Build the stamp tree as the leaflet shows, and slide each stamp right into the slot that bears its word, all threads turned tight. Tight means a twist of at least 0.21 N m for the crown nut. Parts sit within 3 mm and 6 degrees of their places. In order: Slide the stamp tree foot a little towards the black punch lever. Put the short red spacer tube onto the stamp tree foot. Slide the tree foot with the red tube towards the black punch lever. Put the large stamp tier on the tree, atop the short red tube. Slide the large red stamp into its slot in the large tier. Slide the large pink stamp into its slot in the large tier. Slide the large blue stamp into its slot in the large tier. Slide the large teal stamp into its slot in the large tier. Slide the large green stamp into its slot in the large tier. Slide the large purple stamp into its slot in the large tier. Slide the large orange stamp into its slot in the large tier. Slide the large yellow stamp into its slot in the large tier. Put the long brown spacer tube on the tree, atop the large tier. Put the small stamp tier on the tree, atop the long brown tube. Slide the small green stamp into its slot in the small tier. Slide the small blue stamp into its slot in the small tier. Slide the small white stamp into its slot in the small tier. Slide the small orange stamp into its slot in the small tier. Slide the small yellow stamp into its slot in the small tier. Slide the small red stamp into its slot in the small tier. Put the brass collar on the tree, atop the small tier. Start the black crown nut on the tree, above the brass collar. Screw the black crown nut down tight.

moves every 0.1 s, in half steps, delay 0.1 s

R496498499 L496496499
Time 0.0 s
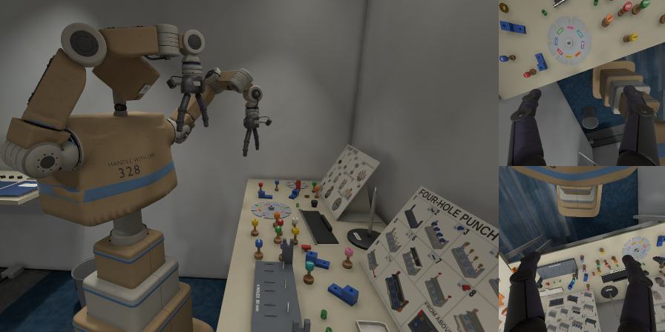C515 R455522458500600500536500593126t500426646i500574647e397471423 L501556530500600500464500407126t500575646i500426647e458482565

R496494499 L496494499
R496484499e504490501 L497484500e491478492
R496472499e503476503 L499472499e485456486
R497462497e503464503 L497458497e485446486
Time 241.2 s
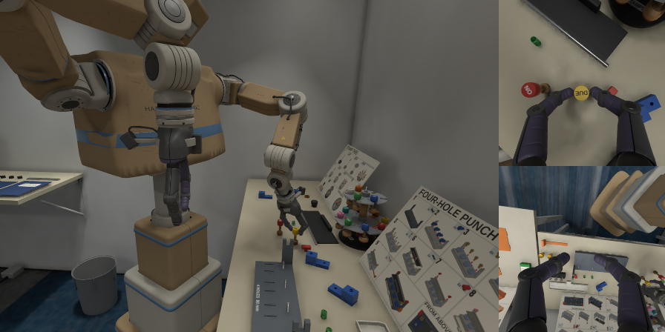C515 R470549358500600500497500600038t500473646i500527647e423461337 L541613462530592526567499426023t500520646i500480646e534509474

Lt500499500i500501500
Lt500497499i500506498
Lt500492497i500513495
Lt500488495i500519492
L497496503
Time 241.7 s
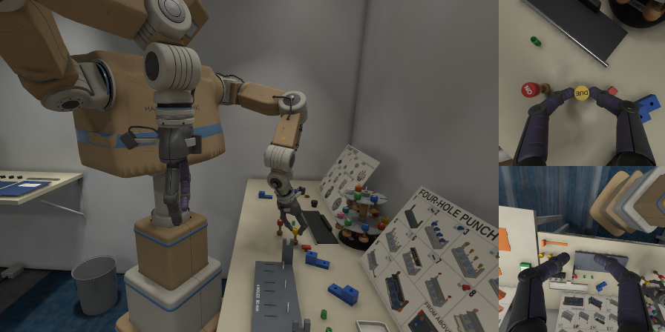C515 R470549358500600500497500600038t500473646i500527647e423461337 L541613462530592526567499426020t500519646i500482646e534509474

L497476503t500488496
L500448503i500517494
L505416510501502501500
L511394518501504501500e521410522
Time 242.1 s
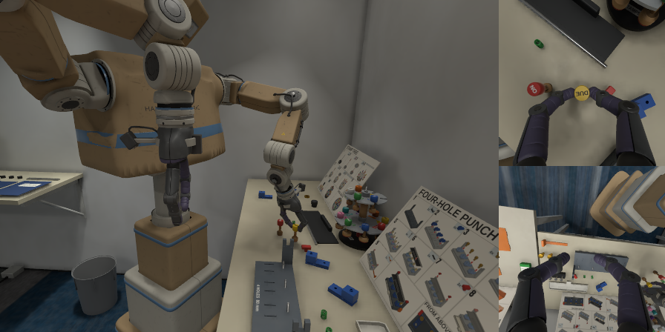C515 R470549358500600500497500600038t500473646i500527647e423461337 L541607462530592526567499426019t500518645i500483646e537502476

L527392541501510501500e521396539
L543406569503514500500e528406570
L558432591501518501500e533434601
L568456600500522500500e534466626
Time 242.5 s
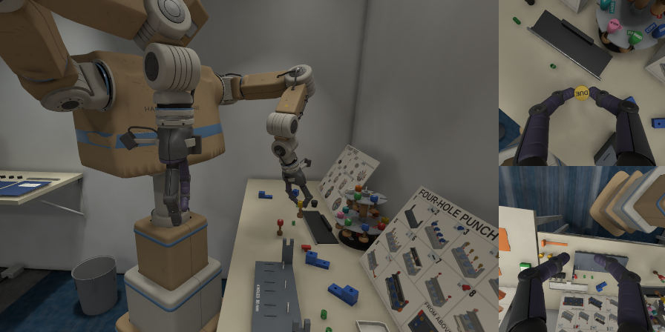C515 R469549358500600501497499600038t500473646i500527647e423461337 L547588470532592525562500421019t500518645i500483646e541485485

L575472607500526500500e526480643
L578478601500526500500e512494647
L590476591501528499500e499514654
L599474575501530499500e486528642
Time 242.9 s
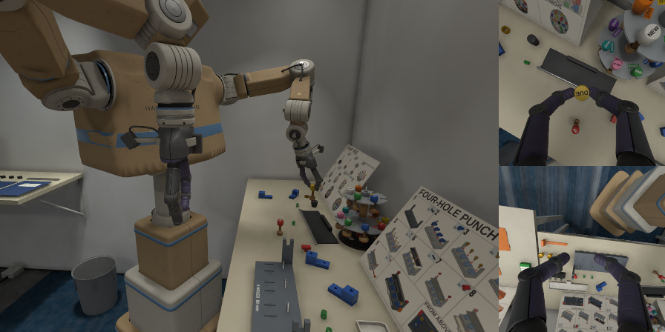C515 R470548358500600500497500600038t500473646i500527647e423461337 L562581490535592518547500412019t500518645i500483646e546479515

L611474553501532499500e482532606
L620474529501532499500e488522554
L622474501501530499500e500516506
L624474478500530497500e511514470
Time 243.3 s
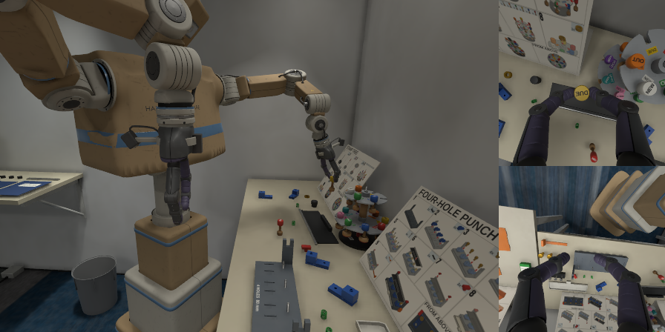C515 R470548358500600500497500600038t500473646i500527647e423461337 L586576502538592511526500404019t500518645i500483646e543485538

L620476461500530497500
L618480451500528497500
L599494442500526497500
L577510437500524497500
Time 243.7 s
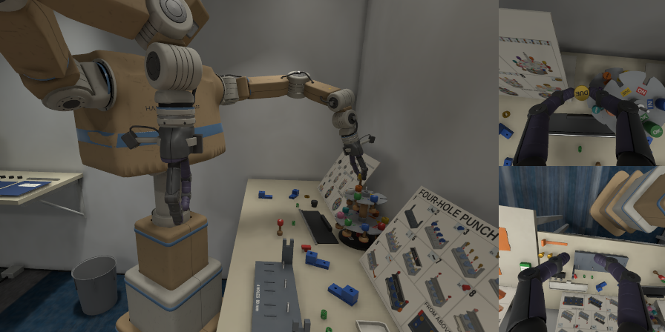C515 R470548358500600500497500600038t500473646i500527647e423461337 L612572496539592503506501400019t500518645i500483646e546487527

L537518447500516497500
L506518464498508496500
L491510481
L490504491
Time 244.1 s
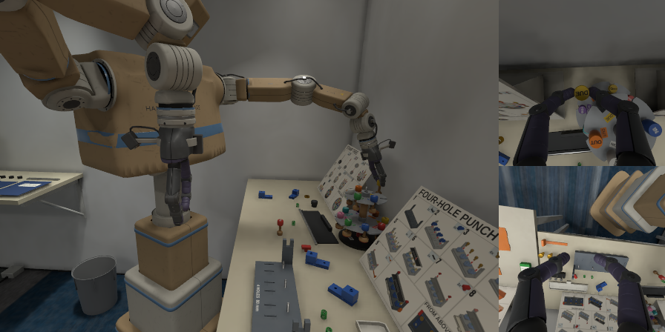C515 R470549358500600500497500600038t500473646i500527647e423461337 L623576486540592498495501400019t500518645i500483646e548493511

L494500495
hold
hold
L494496500
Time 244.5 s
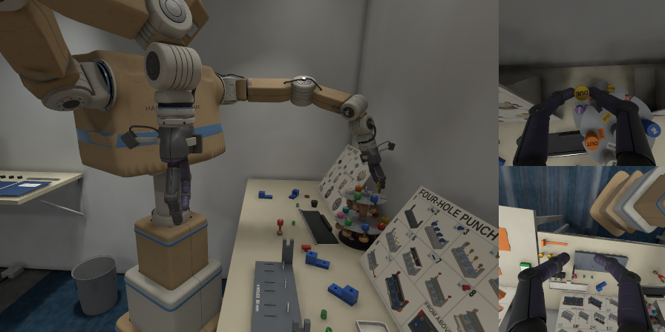C515 R470548358500600500497500600038t500473646i500527647e423461337 L622577485540591498495500400019t500518645i500483646e548493511

hold
hold
hold
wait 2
L491496498
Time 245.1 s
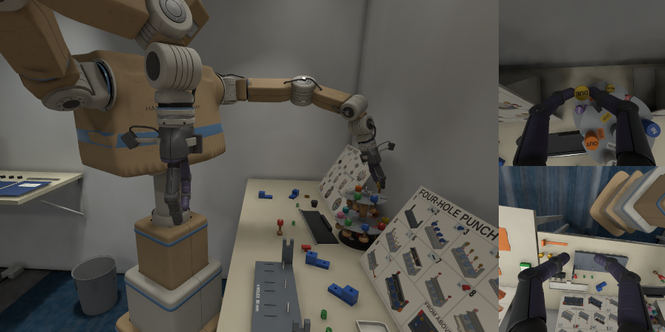C515 R470548358500600500497500600038t500473646i500527647e423461337 L622577485540591498495500400019t500518645i500483646e548493511

hold
hold
hold
L481502488499500501500
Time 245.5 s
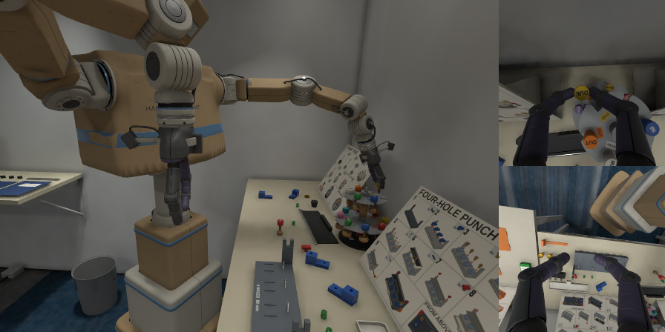C515 R470548358500600500497500600038t500473646i500527647e423461337 L621577485540591498494500400019t500518645i500483646e548493512

L466508477
L461506475
L464502477501500501500
L470502483
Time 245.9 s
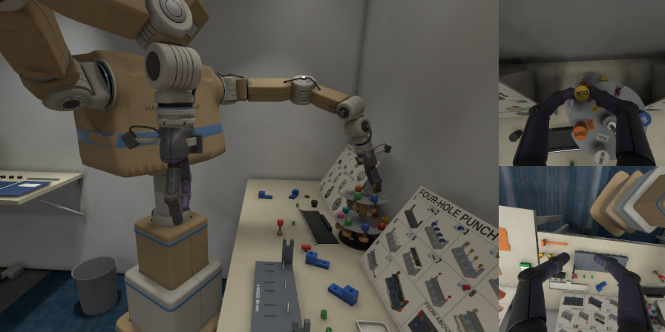C515 R470548358500600500497500600038t500473646i500527647e423461337 L616579480540592498495500400018t500518645i500483646e548492513

L475504485
L483502492
hold
hold
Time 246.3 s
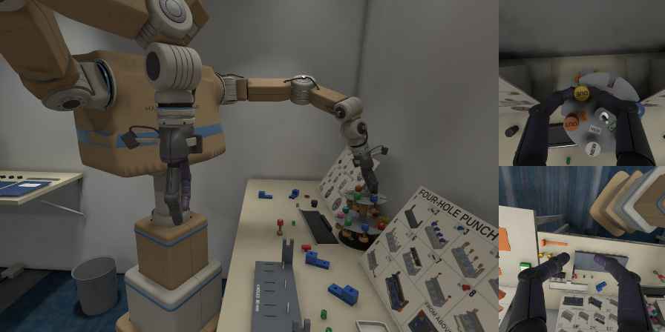C515 R470548358500600500497500600038t500473646i500527647e423461337 L612580478540592498495500400018t500517645i500482646e548492513

Lt500491496i500513495
Lt500497499i500505499
Lt500501500i500499500
L496492502t500503500i500497500
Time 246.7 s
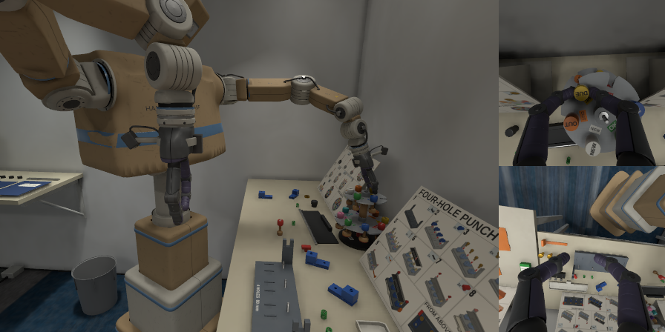C515 R470548358500600500497500600038t500473646i500527647e423461337 L612580478539592498494500400020t500518645i500482646e548492513

L496472502t500505500i500496500
L496448502t500509500i500492500
L489418500500498503500i500494500
L473402500500494508500t500504500
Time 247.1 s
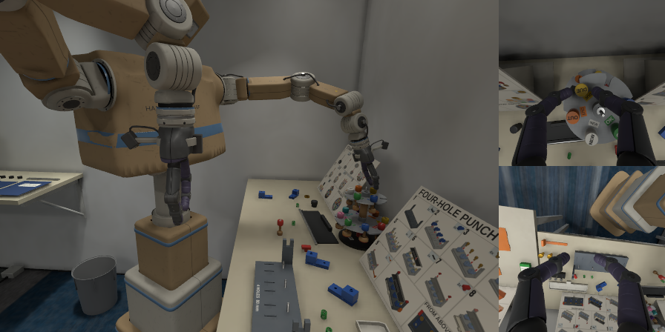C515 R470548358500600500497500600038t500473646i500527647e423461337 L612573478539592498495500400033t500525646i500476647e548489515

L438428500499484521500
L405474500499474534500
L390516502497468541500e498492487
L390548502497468541500e501510493
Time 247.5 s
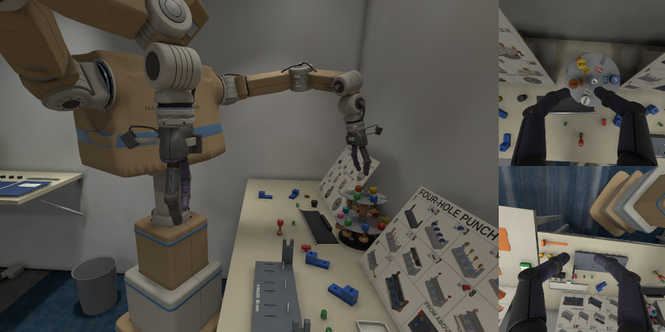C515 R470548358500600500497500600038t500473646i500527647e423461337 L597562478523597501508499400038t500527646i500473646e546481516

L391562503495470541500e505528507
L390564505492470539500e505534518
L390564505489470539500e503534527
L390564505486470539500
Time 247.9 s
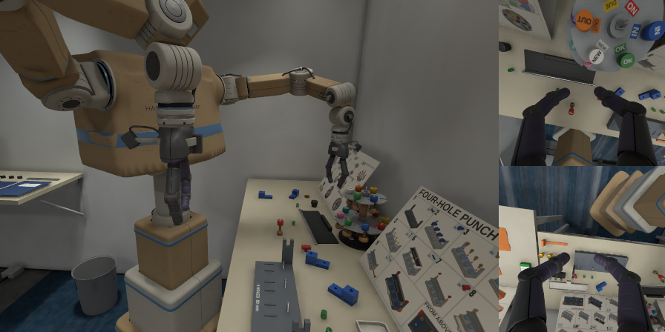C515 R470548358500600500497500600038t500473646i500527647e423461337 L574575478496600498530499405038t500527646i500473646e547484519

L393564505485470537500
L393564505483470536500
L390568505480470536500
L393566505479470532500
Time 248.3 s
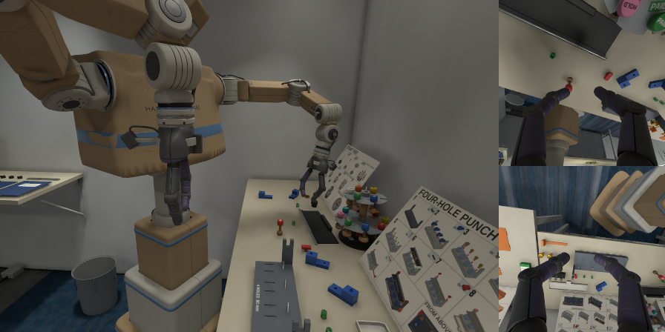C515 R470548358500600500497500600038t500473646i500527647e423461337 L552589479473595484549500413038t500527646i500473646e546495529

L400562506479472529500
L414556505480476525500
L442542504487484518500
L466528501492492509500
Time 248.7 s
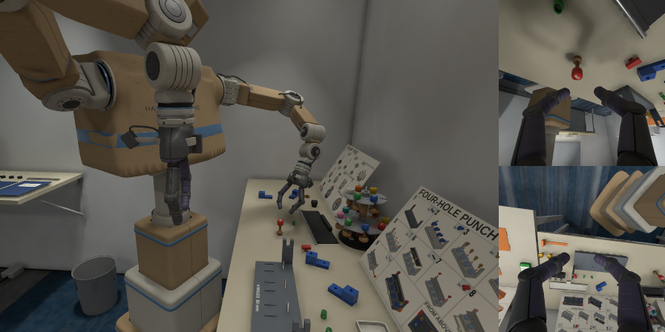C515 R470548358500600500497500600038t500473646i500527647e423461337 L533602479459585466564500423038t500527646i500473646e541506542

L483514501496496504500
L492506500
hold
hold
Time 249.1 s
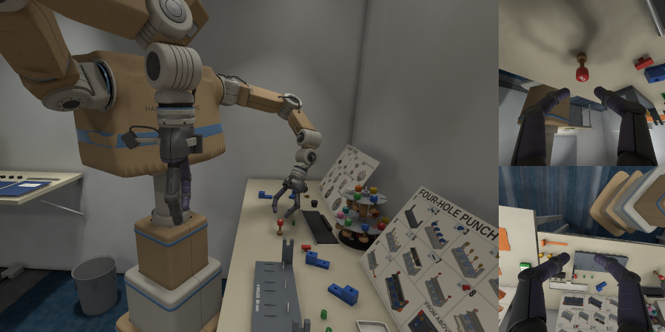C515 R470548358500600500497500600038t500473646i500527647e423461337 L530605479458583463566500425038t500527646i500473646e540510543

hold
hold
hold
L499498501
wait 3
L499516499
L500534497499498499500
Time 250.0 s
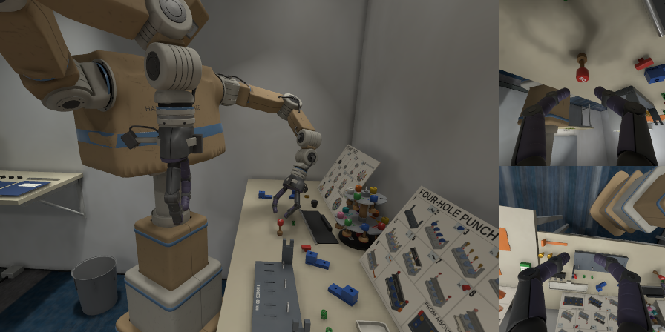C515 R470548358500600500497500600038t500473646i500527647e423461337 L530605479458583463566500425038t500527646i500473646e540510543

L498540496
L499532499
L499518499
L499506499
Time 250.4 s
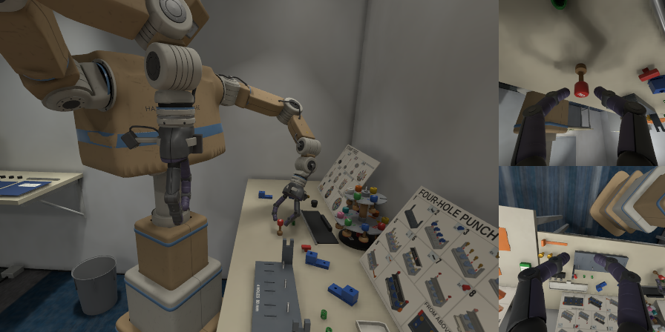C515 R470548358500600500497500600038t500473646i500527647e423461337 L530613479458583462567500425038t500527646i500473646e540514540

hold
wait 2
Lt500496500i500505500
hold
hold
